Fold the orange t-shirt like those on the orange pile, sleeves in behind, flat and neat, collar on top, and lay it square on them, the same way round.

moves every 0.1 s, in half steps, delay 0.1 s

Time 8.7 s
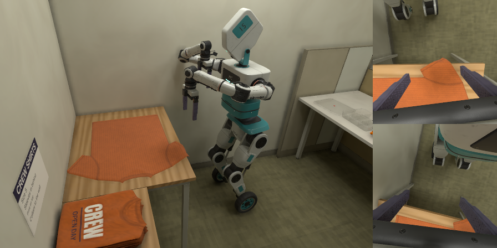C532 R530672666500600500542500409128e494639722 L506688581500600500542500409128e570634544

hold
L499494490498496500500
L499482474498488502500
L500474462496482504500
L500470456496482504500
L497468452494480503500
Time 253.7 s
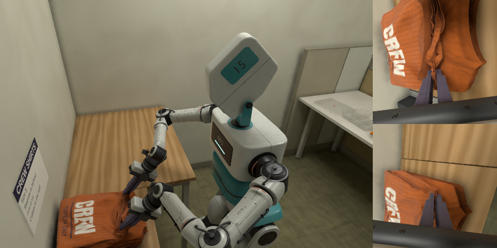C532 R432731459440578481575563523005e472674547 L440731412436577494574563524010e526668355

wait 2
R506514503 L508514501501500492500
R506508503503500494500 L506510501
R506506503504500496500 L506506501501500494500
R504502502 L506502501
R502498500 L504498500
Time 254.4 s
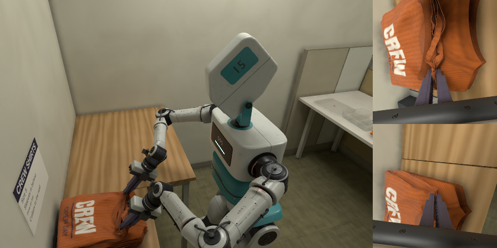C532 R432730459441578481575562523005e472674547 L440730412437577494575562524009e526667355

R500496500502500498500 L502496500
L500498500502500498500
hold
hold
R502502504 L504502502500500500500
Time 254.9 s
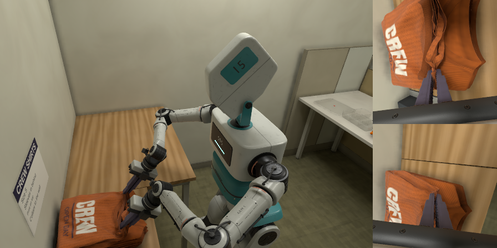C532 R432730459441579482575562524005e472673546 L440729412438578495575562524009e526667355

R505502506500500500500 L506502503
R507502507 L507502505498500500500
R507502507500500502500 L505502508
R505502508 L505502508500500500500
R505504508500500500500 L507502507500500502500
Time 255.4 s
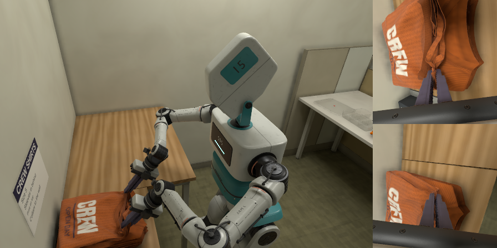C532 R433729460440577481574563524005e472674548 L442729413436577494574563523009e526667355

R505504508500500500500 L507502507
R505502508500500502500 L505504508500500500500
R505502506e505510506
L502502502
hold
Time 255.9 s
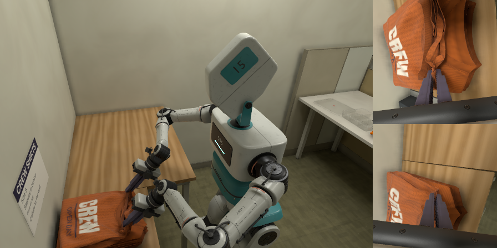C532 R434730462439576481573564523005e473675550 L443729415435576494573564523009e526668355

hold
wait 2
R500500500500500498510 L500502500500500500510
R496498500500500500500 L496498498500500500509
R494496501500500500520 L496496498500500500518
R498494500 L500494500
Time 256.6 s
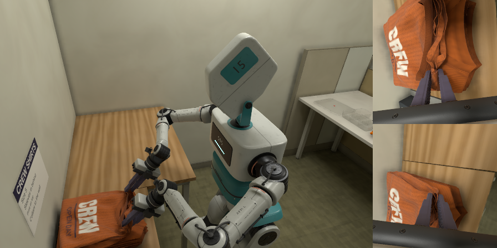C532 R434730462439577481573564523025e473675550 L442729415435576494573565523019e526668355

R504492500500500500510 L506492501502500500517
R510492501 L510492503
R512492503500500500510 L513494505500500500527e498490500
R513492505 L513494505
R515492505500500500507 L513492505500500500507
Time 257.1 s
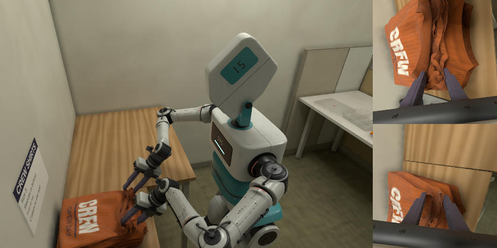C532 R436727462439577480573564523045e473675551 L445727416435576494573565523045e526666355

R515494505 L515494505
R515496505 L517496504
R517498506 L517498504
R519496506e504510504 L519498506
R512488503502500496500 L512488503500500496500
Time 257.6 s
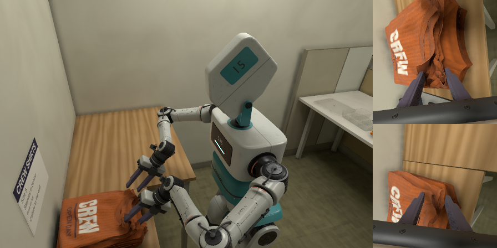C532 R441726464439576480573564523052e474675552 L450726417435576494573564523052e527666354

R502476500501500494500 L502476502501500494497
R496468498501500492500 L494468501503500492496
R492470497503500490497 L492468499503500488500
R485474493505500487500 L487472495503498486500
R481478494507500485500 L481478494502498484500
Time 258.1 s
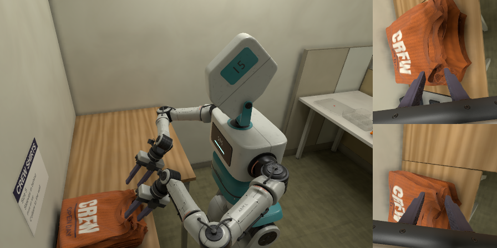C532 R440719463446582483578557525052e472671550 L449718417442582495578557525048e525661355

R479478492506500483500 L480478496504500483500
R479476492504500483495 L480476496504500483496
R479476492504500483500 L479476494504498483500
R479478492504500483500 L481478496504498483500
R481480492504500483500 L481480496502500484500
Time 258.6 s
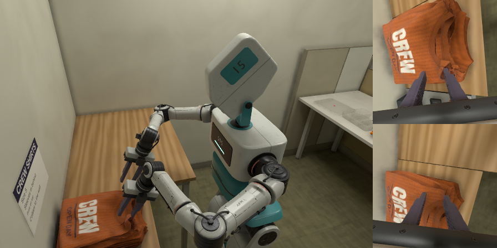C532 R434712461460591487586542528044e469666543 L443712415457590499586542528044e521655359

R483480492505500485496 L481480496502500484496
R483482494505500487500 L484480498503500486500
R485486495505500489500 L488484497503500490500
R492490497 L494492499
L498498498500500498500
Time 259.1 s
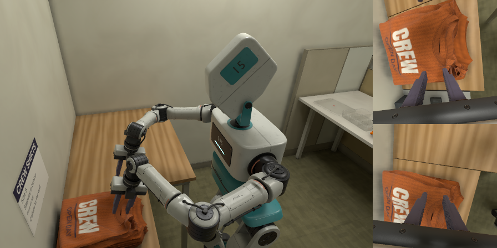C532 R430708459471595491591531529040e467662536 L439708415467595501591531529040e517652364

hold
hold
R502510500499500494503 L504508500502500496503
R506518499501500490505 L508516497501498492505
R508522499503500488500 L508520497501498488500
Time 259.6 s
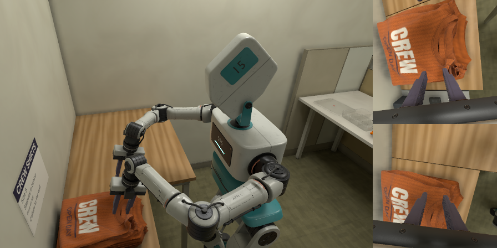C532 R431710459474596491592527529040e467663536 L440709414471596501592528529040e516653364

R510524499503500488508 L510522497503500486508
R508524499503500486500 L510524495503500486500
R510526499502500484503 L512526495503500486503
R510526499503500486500 L512526497502500484500
R510526501505500485503 L512526497502500484503
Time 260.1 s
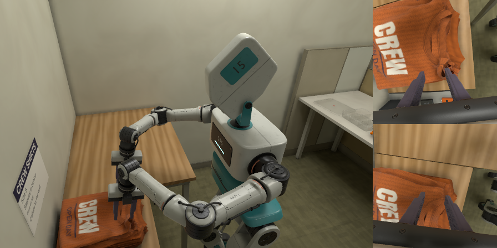C532 R433717459488599494594514530051e467665533 L443716413485599503594513530051e514655367

R508524499505500485500 L510524497501500486500
R508524499503500486500 L510522497501500486500
R506522499501500488500 L510520495503500488500
R506518499501500490500 L508516497501500490500
L504508498
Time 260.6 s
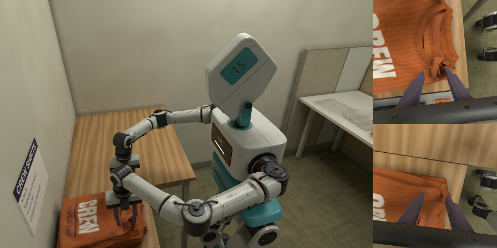C532 R435723459500600496595501530054e467667529 L446722412498600505595501530054e512658371

R502502500502500498503 L502502500500498498503
hold
R500500500
hold
hold
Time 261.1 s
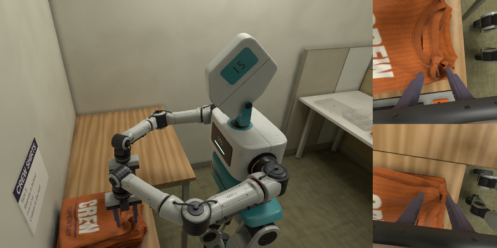C532 R436723459501600497595500530057e467667528 L446722412498600505595500531057e512658371

hold
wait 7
R500504502501500494490 L498502502500500500491
R503506506505500485480 L496502504500500500482
R503506506506500483500 L496502504
R502506504505500485500 L496502504
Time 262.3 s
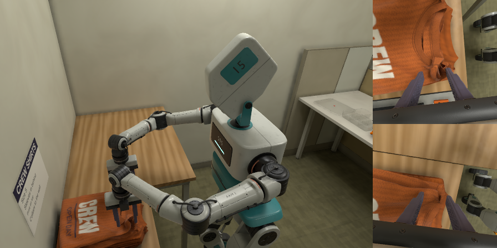C532 R436724460510600500595491530038e467667524 L445722413498600505595500531056e512658372

R502508502503500490500 L496504502
R500510502 L498508500
R502512500 L500510500
R502512500 L502512500
R500512500 L500512500
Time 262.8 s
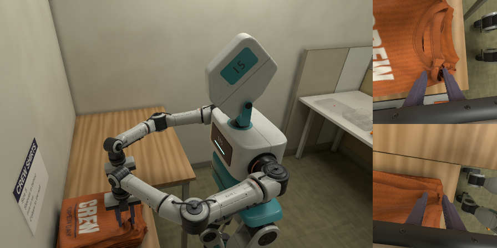C532 R436727460515599501594486530037e467668522 L445725413498600505595500531039e511659373

R500514500 L500512500
R500512500 L500512500
R500510500 L500510500
hold
R500502502
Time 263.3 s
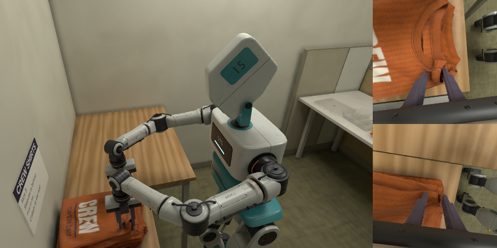C532 R436730460514599501594486530037e467669522 L445727413498600505595500531039e511660373

L500500500
hold
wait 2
R498500500502490498496 L502500502500500500490
R496500500504480498493 L506502501500500500490
R496500500504476498500 L506502501500500500490
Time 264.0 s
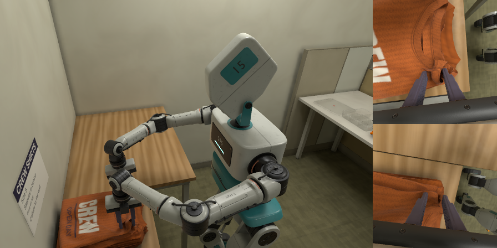C532 R436730461515599503593485535037e467669521 L445727413498600505595500531039e512660372

R494502501502476498500 L506500501
R494504501502478502500 L508500503500500500490
R496506502502480504497 L508500503500500500490
R498504500501486506500 L506500501500500500491
R500504500499494506500 L506500501500500500491
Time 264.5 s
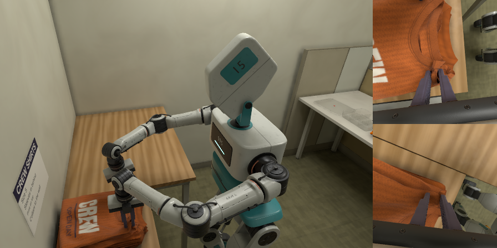C532 R435731461513599508584484552027e467668518 L447727414498600505595500531019e512660371

L506500501500500500490
R500502500498502500500 L504500502
L502500502500500500492
R500500500500500500500
L500500500500502498495
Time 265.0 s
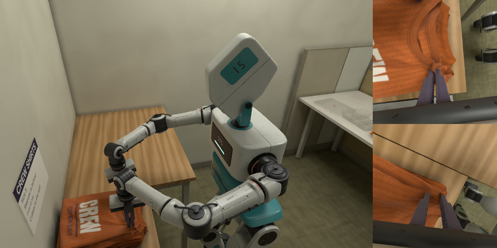C532 R435731461511599507584487553027e467668520 L448727414498600505595501531006e513660370

hold
L500500500500500500500
hold
hold
hold
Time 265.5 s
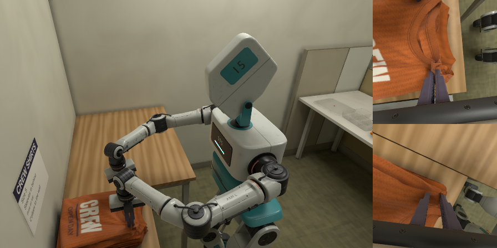C532 R435731461511599507584487553027e467668520 L448727414498600505595500530004e513660370

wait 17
R500504500493500511500
R500508500486500521500
R500508502482500526500
R500504500484500524495
R498502498489500515500
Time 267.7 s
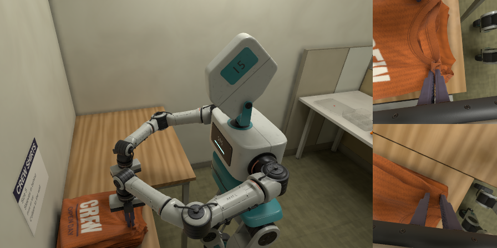C532 R435732461493600496584508554027e468671533 L448727414498600505595500530004e513660370

R496502496495500507490
R496502496498500502500
R496500498498500502490
R496500498498500502496
R496500496498500502495
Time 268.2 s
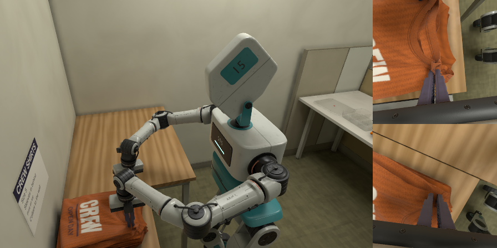C532 R434732460488599493584514553011e469672535 L448727414498600505595500530004e513660370

R496500496498500502495
R496500496500500502495
R496500496
R496500496498500502495
hold
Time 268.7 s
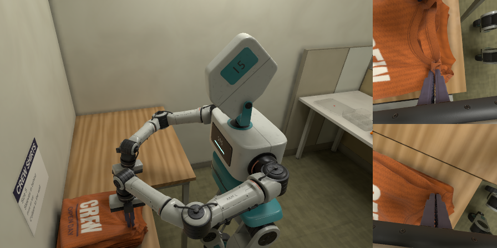C532 R433732459487599492583516553002e469672535 L448727414498600505595500530004e513660370

R500502502500500500500
R500500500
hold
hold
hold
R500502500
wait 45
R500498500498502502500 L502500502498500504500
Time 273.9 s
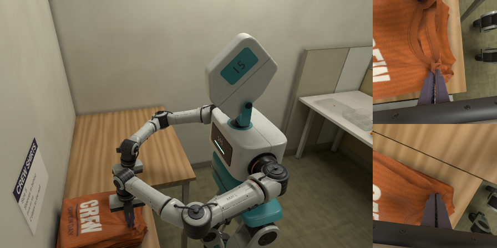C532 R433732459487599492583516553002e469672535 L448727414498600505595500530004e513660370

R502494502496502504500 L504500502497500508500
R502490504497504506500 L504500502497500512500
R502490504497506506500 L504500502497500514500
R504494504495506507500 L506500503495500513500
R507498507495504509500 L506500503495500515500
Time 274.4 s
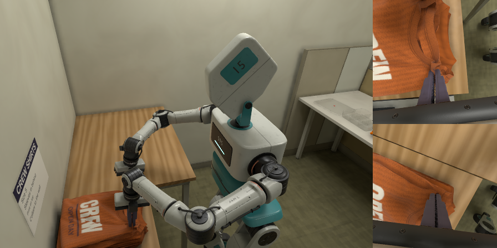C532 R433730460481597489584522549002e469672539 L450727415487599501595512530004e516660366

R507500509497504508500 L506502503495500515500
R507500507497504508500 L506502501495500515500
R507500507495506509500 L506502501495500515500
R507500507495506509500 L506502503496500517500
R507500507497504508500 L506504503495500515500
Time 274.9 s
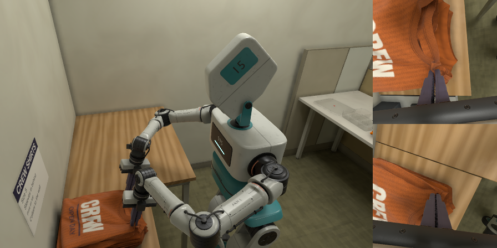C532 R435730462472595486584532544002e471673545 L451728416472596497592527529004e519661361

R507500507497504506500 L506502503495500513500
R505500508497504506500 L506502503495500513500
R505500506496504504500 L504502504497500510500
R504500502498502502500
Le500494500
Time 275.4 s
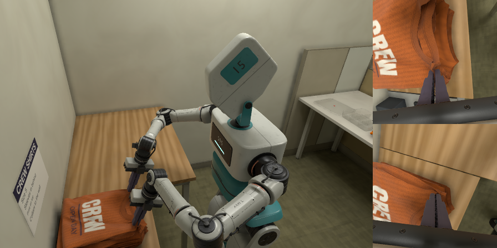C532 R437730464466593484584537540002e472674548 L452728416463593494588537528004e521661359

hold
hold
hold
L502500500
hold
hold
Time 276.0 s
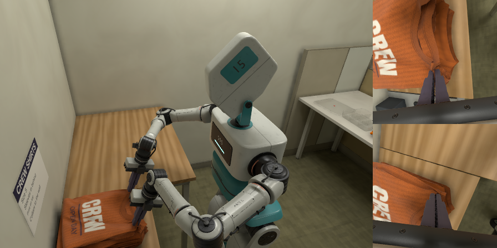C532 R437730464466593484584537540002e473674548 L453728416463593494589537528004e521661359

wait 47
L500500500498500502500
R500500502498502504500 L502500500497500506500
R500500502497504508500 L504500502497500510500
R502500502495508511500 L506502501495500515500
R504500502495508513500 L506502501496500517500
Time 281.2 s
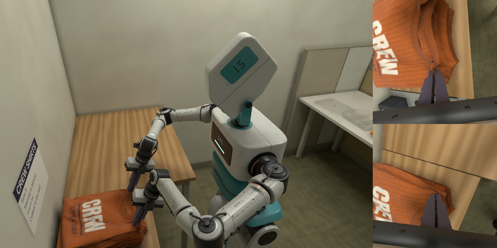C532 R437730464462591483583541538002e473675550 L453728416458590492586543528004e522661358

R504502502495508515500 L506500501496500519500
R504500502495508515500 L506498501494500519500
R504500504495508513500 L506500501494500517500
R502500504495508513500 L506500501494500517500
R502500502495508511500e501502506 L504500502495500515500
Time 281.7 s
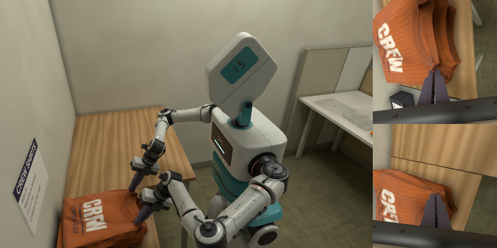C532 R438730465449584482579554529002e475678552 L455728417443581488578558525004e523664357

R504500502495506509500 L504500502495500513500
hold
R500500500500500502500
hold
R500500500
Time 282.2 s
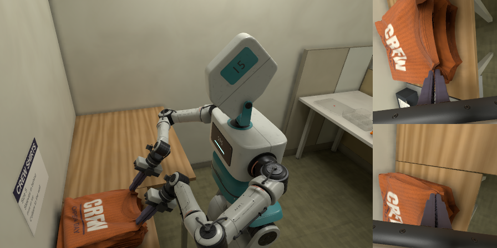C532 R438730465444581482577559525002e475678552 L455728417437577485573564523004e523665357

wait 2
R498498498500500500509 L498498498500500502510
R496496498500500500517 L496494498500500502516e498490500
R498494500 L500494500
R502494502500500500525 L506494501500500500524
R506494501 L508494501
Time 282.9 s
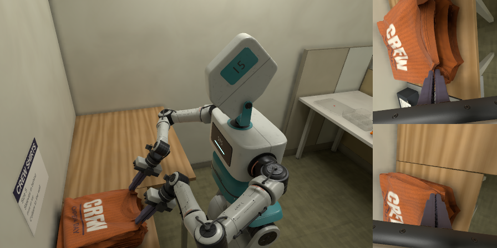C532 R438729465444581482577559525006e475677552 L455727417437576486573564523023e523664357

R508494501500500500519 L506494501500500500508
R506494501 L506494503
R506494503 L508494503
R510496503 L510496503
R512498503 L510496503
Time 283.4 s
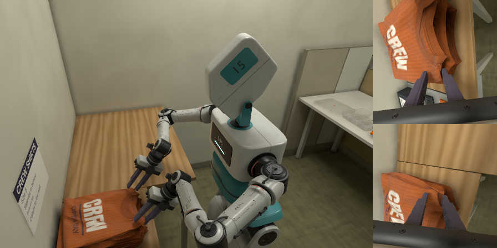C532 R440727465444581482577559525036e475677553 L458726418437576486573564523036e523663357

R508490503500500498500 L508488503502500496500
R502478502502500496500 L502476502503500492500
R496472498503500494500 L494472499503500490500
R491472495503500492500 L490474497503500488500
R485476489503500488500 L483478496505500485500
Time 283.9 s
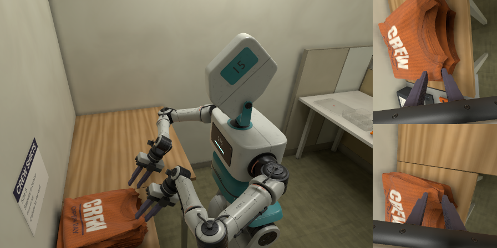C532 R441722466447583483579555526036e474674551 L458720418442580487577559524036e523659356

R479480488505502485503 L480482496506500483503
R475480486505500485500 L475484494506500481500
R474480484504500483500 L475482494506500481500
R477478486504500483500 L475482494506500483500
R477478486505500485500 L477484494506500483500
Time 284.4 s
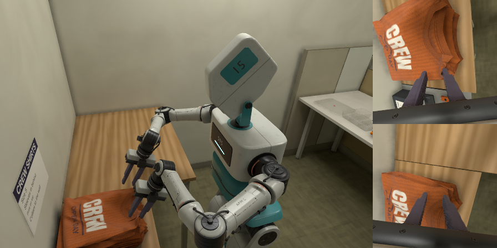C532 R434716462460591487587542527039e470669543 L452715417456590492585544527039e521655358

R479480486505500485500 L480484496506500483500
R479482488505500487500 L480484496507500485500
R481484490505500489500 L480484496505502487500
R483486492503500490500 L483488496505500489500
R489492493501500494500 L492494499503500494500
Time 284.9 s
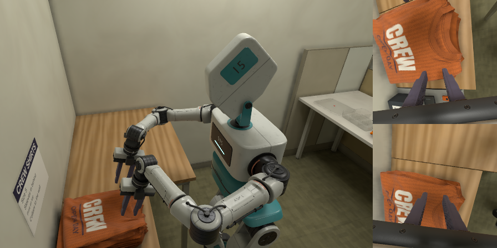C532 R429711459472596491591529529039e467665534 L446711415470595498591530529039e518652363

hold
hold
hold
L500502500500492500500
L502502500502484500500
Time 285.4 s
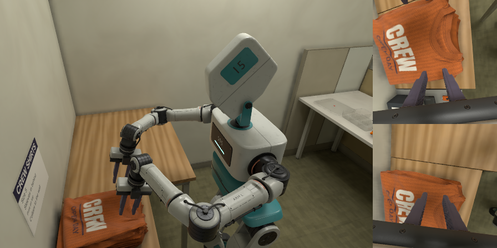C532 R428710458474596492592528529039e467664533 L446710415472596499591527530039e517652363

L502504500504480500500
L502504502504480500500
L502504502504478500500
L502504502504478500497
L502504502504476498500
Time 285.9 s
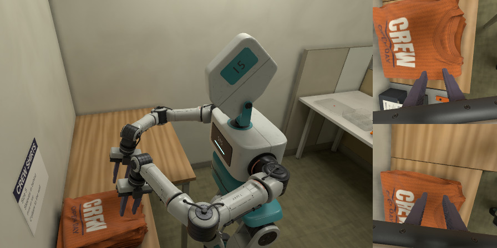C532 R428711458474596492592528529039e467664533 L446712415473596496584526548039e516653364

L504504502504474498500
L504504502504474500500
L504504502504474500500
L504506504506474499500
L504506504506472499500
